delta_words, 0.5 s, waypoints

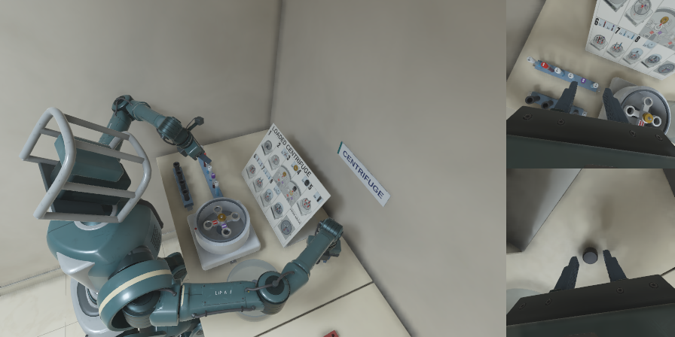R 276 1022 472, -1 100 0, 99 1 -13, 46. L -160 799 774, 42 87 26, 54 -1 -84, 48. Base. Camera 1050, 2 75 67, 100 -3 0

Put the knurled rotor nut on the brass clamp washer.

R down 13 tipaway 0
